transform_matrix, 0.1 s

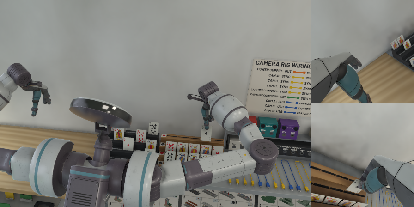R 716 -406 195, -18 -7 -98, 97 -16 -17, 0, tips 21 50 153, 25 67 156, 9 54 87. L 490 450 305, 0 0 -100, -100 0 0, 119, tips 21 14 152, 30 -130 154, 6 -130 154. Camera -953 -417 1117, 89 16 -44, 20 -98 4
right matrix: 0.148 0.972 -0.183 0.716 0.984 -0.163 -0.066 -0.406 -0.094 -0.171 -0.981 0.195; gripper: 0.000; thumb: 0.021 0.050 0.153; index: 0.025 0.067 0.156; middle: 0.009 0.054 0.087
left matrix: 0.001 -1.000 0.000 0.490 -1.000 -0.001 -0.001 0.450 0.001 0.000 -1.000 0.305; gripper: 0.119; thumb: 0.021 0.014 0.152; index: 0.030 -0.130 0.154; middle: 0.006 -0.130 0.154

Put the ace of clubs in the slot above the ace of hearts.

right matrix: 0.149 0.972 -0.184 0.721 0.983 -0.165 -0.075 -0.448 -0.103 -0.170 -0.980 0.181; thumb: 0.022 0.055 0.152; index: 0.026 0.062 0.154
left matrix: 0.001 -1.000 -0.001 0.490 -1.000 -0.001 0.000 0.450 0.000 0.001 -1.000 0.305
